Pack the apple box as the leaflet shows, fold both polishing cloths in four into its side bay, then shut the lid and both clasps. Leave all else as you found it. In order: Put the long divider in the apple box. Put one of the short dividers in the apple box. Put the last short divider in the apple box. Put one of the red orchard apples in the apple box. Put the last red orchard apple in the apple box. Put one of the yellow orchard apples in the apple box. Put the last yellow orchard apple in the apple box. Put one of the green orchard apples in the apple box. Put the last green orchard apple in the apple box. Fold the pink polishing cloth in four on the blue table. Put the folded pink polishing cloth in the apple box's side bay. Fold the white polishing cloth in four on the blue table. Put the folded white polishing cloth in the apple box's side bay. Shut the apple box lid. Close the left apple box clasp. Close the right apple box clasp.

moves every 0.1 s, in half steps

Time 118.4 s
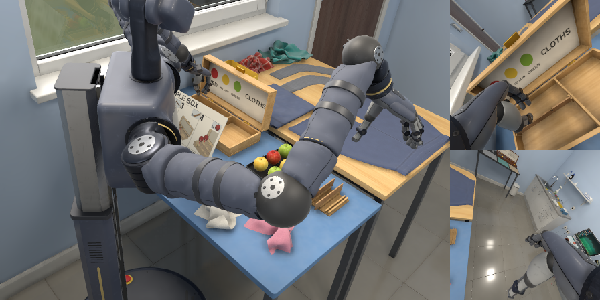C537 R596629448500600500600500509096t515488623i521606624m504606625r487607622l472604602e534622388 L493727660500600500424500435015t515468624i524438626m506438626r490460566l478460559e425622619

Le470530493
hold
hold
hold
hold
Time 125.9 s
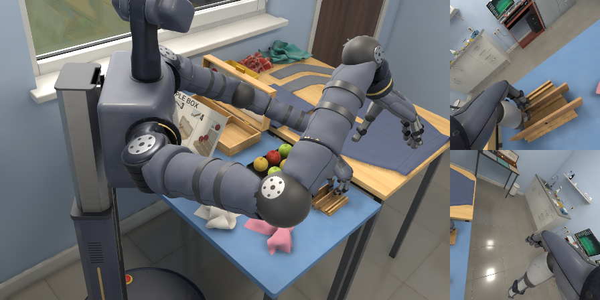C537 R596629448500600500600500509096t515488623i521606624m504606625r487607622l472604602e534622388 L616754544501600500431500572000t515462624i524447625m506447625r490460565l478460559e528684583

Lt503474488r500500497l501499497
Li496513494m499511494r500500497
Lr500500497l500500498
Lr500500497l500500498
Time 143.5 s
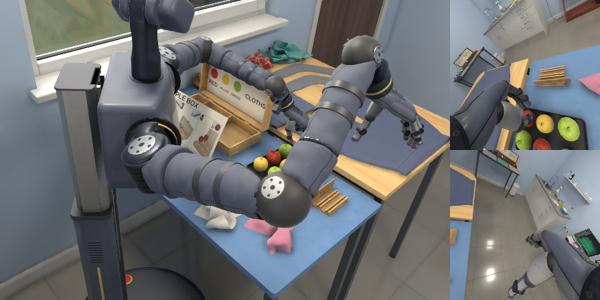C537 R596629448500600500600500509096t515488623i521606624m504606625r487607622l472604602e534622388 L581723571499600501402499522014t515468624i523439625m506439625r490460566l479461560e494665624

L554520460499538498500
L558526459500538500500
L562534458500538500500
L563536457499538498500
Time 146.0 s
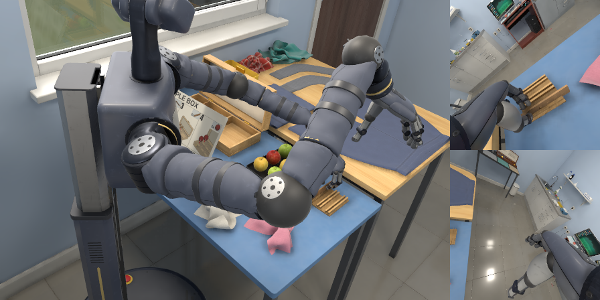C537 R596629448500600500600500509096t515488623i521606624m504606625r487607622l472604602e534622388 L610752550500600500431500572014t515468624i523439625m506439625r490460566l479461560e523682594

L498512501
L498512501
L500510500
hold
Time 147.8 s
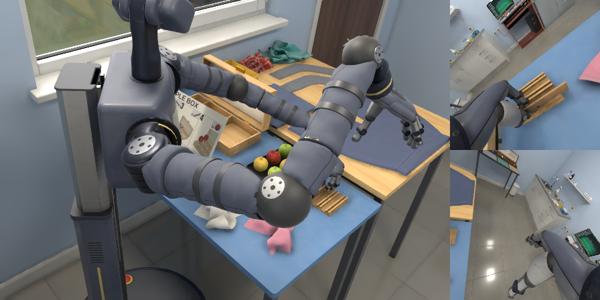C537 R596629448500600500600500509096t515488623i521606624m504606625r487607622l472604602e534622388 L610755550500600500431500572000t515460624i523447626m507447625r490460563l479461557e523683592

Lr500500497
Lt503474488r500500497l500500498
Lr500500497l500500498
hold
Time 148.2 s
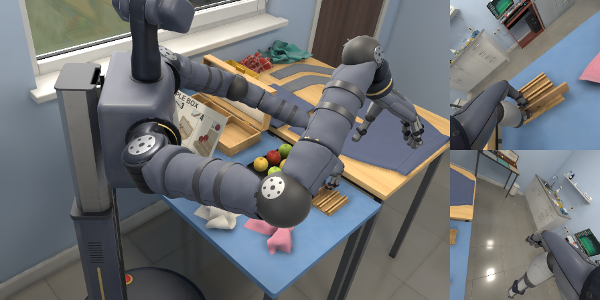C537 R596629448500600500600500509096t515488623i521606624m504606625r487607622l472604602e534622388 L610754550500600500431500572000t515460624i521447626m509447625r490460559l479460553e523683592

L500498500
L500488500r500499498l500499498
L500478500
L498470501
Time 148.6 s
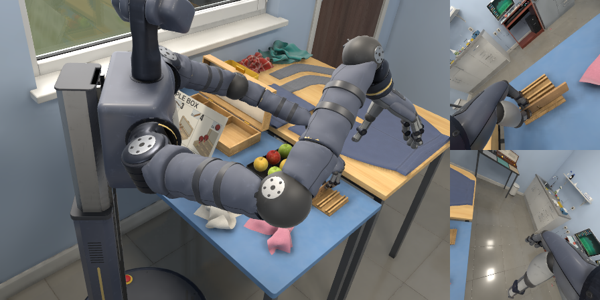C537 R596629448500600500600500509096t515488623i521606624m504606625r487607622l472604602e534622388 L610752550500600500431500572000t515460624i521447626m508447625r490459557l479460552e523682593

L498468501m497513493r499498499l500499499
L500458500
L502450499
L502442499e501468516
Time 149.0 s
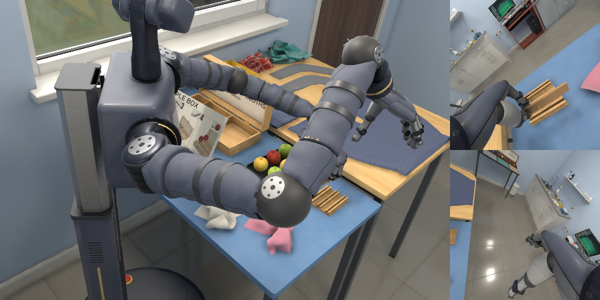C537 R596629448500600500600500509096t515488623i521606624m504606625r487607622l472604602e534622388 L610742550500600500431500572000t515460624i521447626m509447625r490458556l478459551e523678597

L500444500
L500464500
L498488501m496514493r500499500
hold
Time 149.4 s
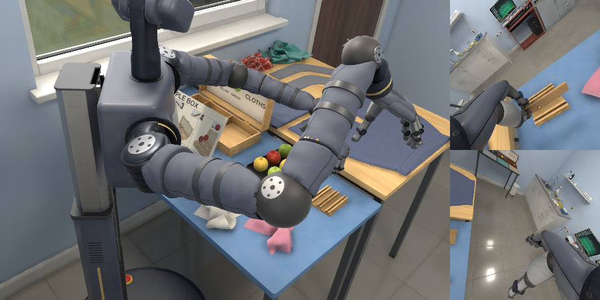C537 R596629448500600500600500509096t515488623i521606624m504606625r487607622l472604602e534622388 L610736550500600500431500572000t515460624i521447626m509447625r490458556l478459551e523674599

hold
L472482518500484500500
L445462536500470500500
L432450547500464500500
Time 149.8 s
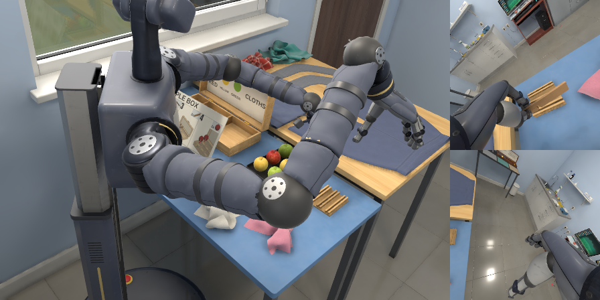C537 R597629448500600500600500509096t515488623i521606624m504606625r487607622l472604602e534622388 L603731555501600501421500561000t515460624i521447626m509448625r490457556l478459551e517671606

L431452545500464500500
L435454544501464502500
L438458542499464503500
L442464541498464501500t502474488i499514494m496514492
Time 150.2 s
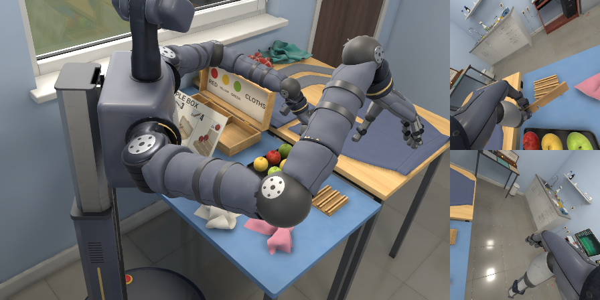C537 R596629448500600500600500509096t515488623i521606624m504606625r487607622l472604602e534622388 L589721565501600500408500538000t515460624i521447626m509448625r490457556l478459551e503665619

L443472538498464501500
L449480537501464502500
L453490535501464502500t502473487i499512494m496515491
L456494532501466502500
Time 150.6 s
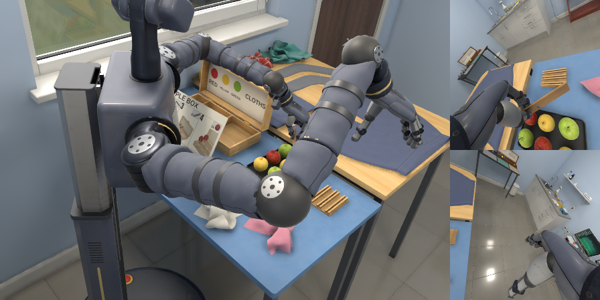C537 R596629448500600500600500509096t515488623i521606624m504606625r487607622l472604602e534622388 L578717573500600500401500512000t515460624i524448625m507447625r490457556l478459551e491662625

L456494532500466500500i498511495
L456494532500464500500i497509496m499513493
L457494534499464503500
L457494534499464503500i497510496m501511494
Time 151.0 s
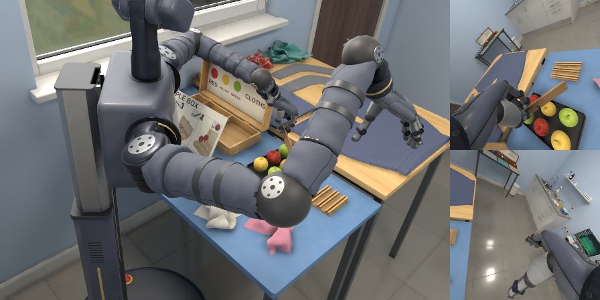C537 R596629448500600500600500509096t515488623i521606624m504606625r487607622l472604602e534622388 L569716579500600500401500489000t515460624i525447625m502448625r490457556l478459551e483659628

L457494534501464502500t503474488m503509496
L456494532500464500500
L456494532500466500500i496512495m500513493
L456494532501466502500
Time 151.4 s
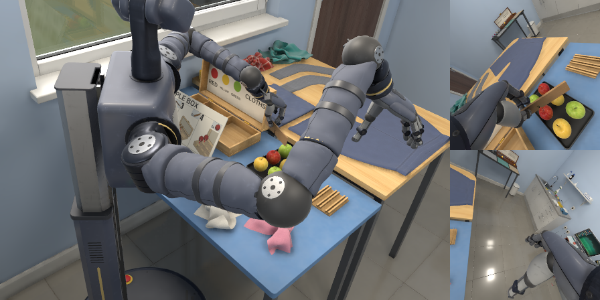C537 R596629448500600500600500509096t515488623i521606624m504606625r487607622l472604602e534622388 L559714587500600500408500460000t515460624i524446626m505446626r490457556l478459551e476656630

L457494534501464502500
L457494534501464502500
L459496533500464500500
L458498531500464500500
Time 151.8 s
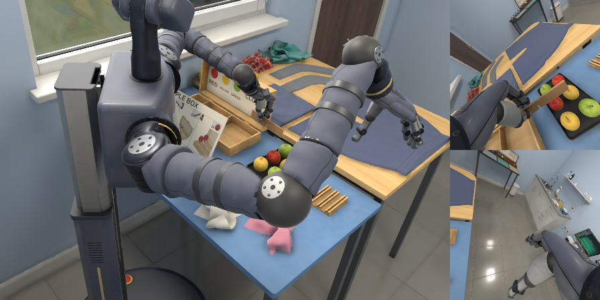C537 R596629448500600500600500509096t515488623i521606624m504606625r487607622l472604602e534622388 L550713595500600500423500436000t515460624i524446626m505447626r490457556l478459551e470653631

L460500531501466502500
L462500530501466502500
L460500533501464502500
L460500533500464500500
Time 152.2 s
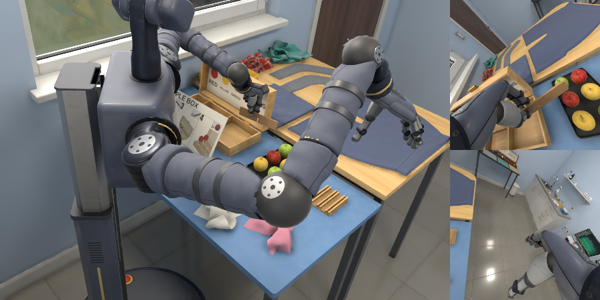C537 R596629448500600500600500509096t515488623i521606624m504606625r487607622l472604602e534622388 L541713602500600500442500418000t515460624i524446626m505447626r490457556l478459551e465651632

L460500533500464500500
L462500530501464502500t502476488i497514494
L462500530501464502500
L462500530500466500500
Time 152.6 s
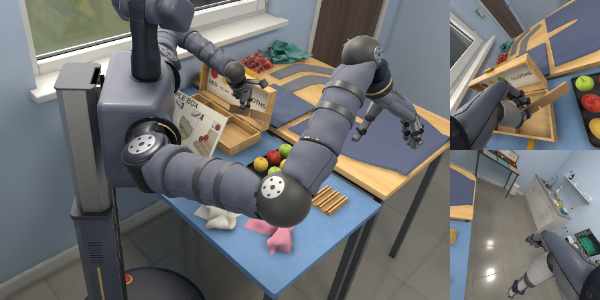C537 R596629448500600500600500509096t515488623i521606624m504606625r487607622l472604602e534622388 L533713608500600500466500406000t515460624i526448625m505447626r490457556l478459551e461648632

L460500533500466500500i496511495
L460498533501464502500
L460498533501464502500
L462500532500464500500
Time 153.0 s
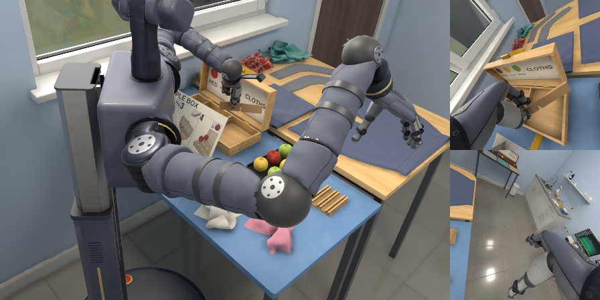C537 R596629448500600500600500509096t515488623i521606624m504606625r487607622l472604602e534622388 L524713615500600500492500400000t515460623i525447625m505447626r490457556l478459551e457645632

L460502533500464500500
L459504535500464500500e477494500
L457508540503466501500e473492496
L456512543504466501500
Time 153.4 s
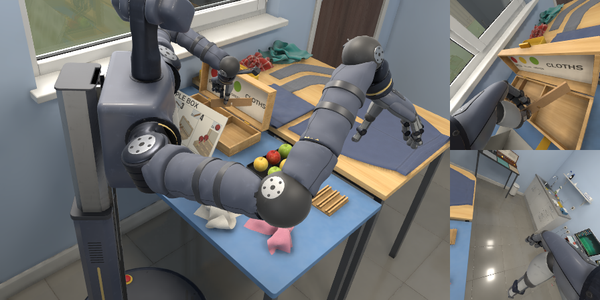C537 R596629448500600500600500509096t515488623i521606624m504606625r487607622l472604602e534622388 L515715624500600501518501402000t515460623i525447625m505447626r490457556l478459551e452643631

L454516545504464501500
L455518547502464499500
L456516549502464499500t502475489i496512495m500514492
L455516547504464501500
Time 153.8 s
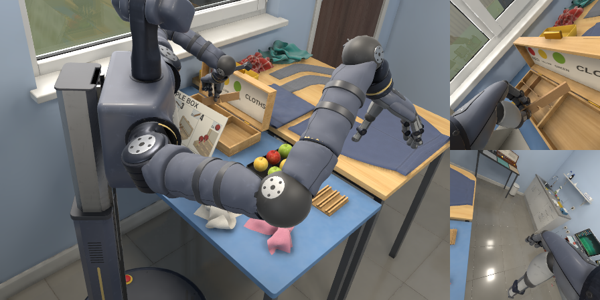C537 R596629448500600500600500509096t515488623i521606624m504606625r487607622l472604602e534622388 L505718634500600503544502410000t515460624i525447625m504447625r490457556l478459551e447639630

L455516547504466501500
L457518547504466499500
L462522543504466499500
L473528533502478499500
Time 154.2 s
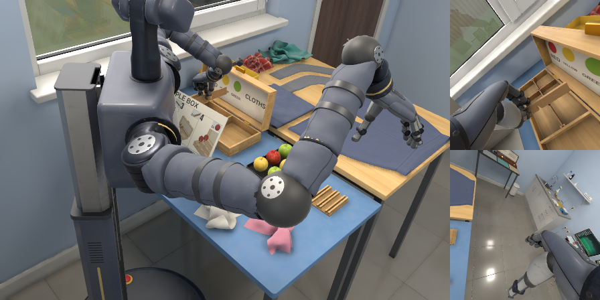C537 R596629448500600500600500509096t515488623i521606624m504606625r487607622l472604602e534622388 L497723644499600505565504424000t515460624i525448625m504447625r490457556l478459551e444638630

L484534522
L491540518
L494542515i495513494
L496542512
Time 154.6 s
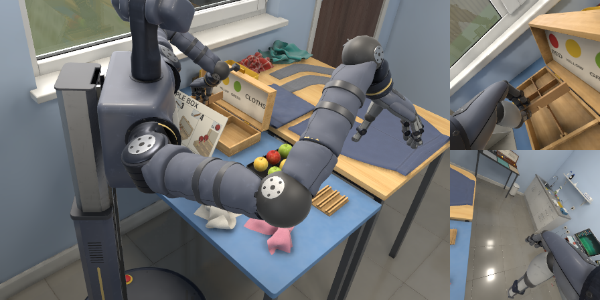C537 R596629448500600500600500509096t515488623i521606624m504606625r487607622l472604602e534622388 L495731647499600505566504425000t515460624i525447625m504447625r490457556l478459551e446639630

L496542512
L496544514
L496540514
L498524507
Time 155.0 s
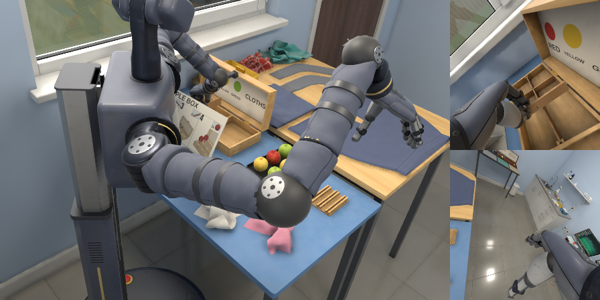C537 R596629448500600500600500509096t515488623i521606624m504606625r487607622l472604602e534622388 L494740650499600505566504425000t515460624i523447625m504447625r490457556l478459551e450642631

hold
hold
hold
hold
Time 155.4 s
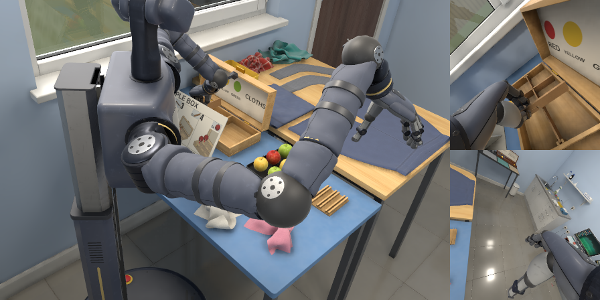C537 R596629448500600500600500509096t515488623i521606624m504606625r487607622l472604602e534622388 L494741650499600505566504425000t515460624i523447625m504447625r490457556l478459551e451642631

L501504502501500504500
L501508502502500506500t501475489i497515493
L502510499502500506500
L502508499504500507500
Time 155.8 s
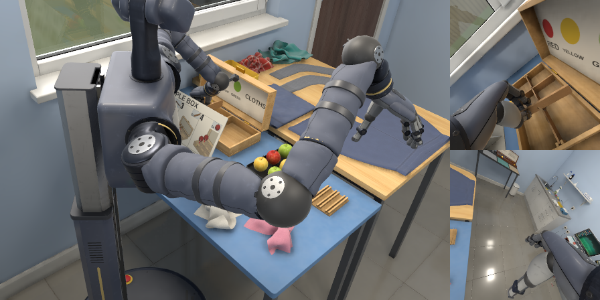C537 R596629448500600500600500509096t515488623i521606624m504606625r487607622l472604602e534622388 L494742650496600507565508425000t514461624i526449625m504447625r490457556l478459551e453644631

L500508500504500507500i494511495
L502508499502500506500
L500506500
L500502500t503474488i498514494
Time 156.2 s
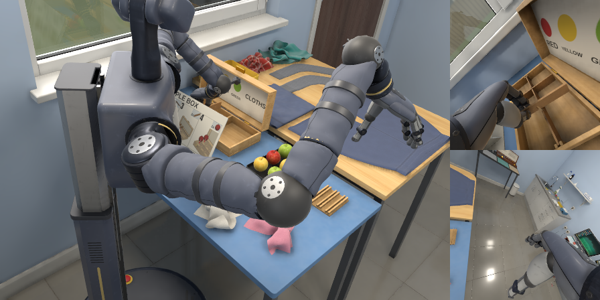C537 R596629448500600500600500509096t515488623i521606624m504606625r487607622l472604602e534622388 L494744651492599508565512425000t513461624i522448625m504447625r490457556l478459551e455646632

hold
hold
hold
L500500500497498497500
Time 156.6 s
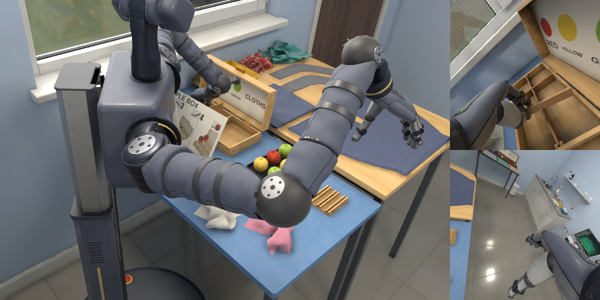C537 R596629448500600500600500509096t515488623i521606624m504606625r487607622l472604602e534622388 L494744651492599508565511425000t514462624i526450625m504447625r490457556l478459551e455646632

L501500502496496495500
L499498503496496495500
L499500503496496495500
L499502503497496497500
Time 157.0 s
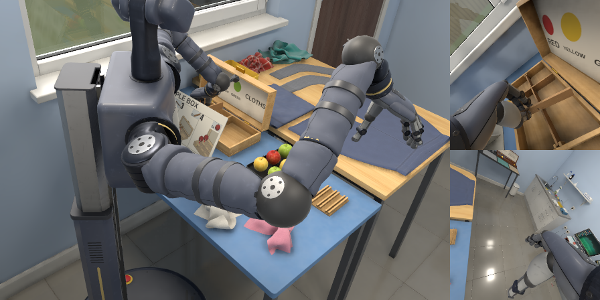C537 R596629448500600500600500509096t515488623i521606624m504606625r487607622l472604602e534622388 L494744651496600505568506427000t514462624i526450625m504447625r490457556l478459551e454645632

L498504501
L500506500499500498500
L500508500t504473488m501514492
L500506500i493513494
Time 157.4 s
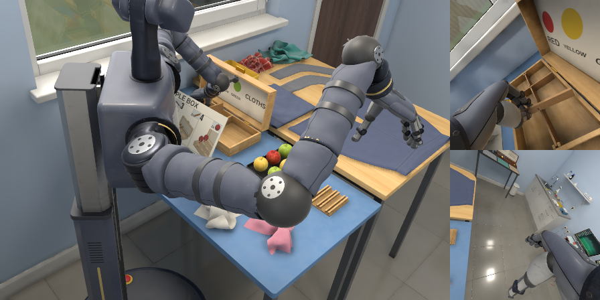C537 R596629448500600500600500509096t515488623i521606624m504606625r487607622l472604602e534622388 L494745651497600504568505427000t514462624i526450625m507447625r490457556l478459551e454645632

L500506500
L500508500i496513494m497511494
L500508500i501511495
L500508500
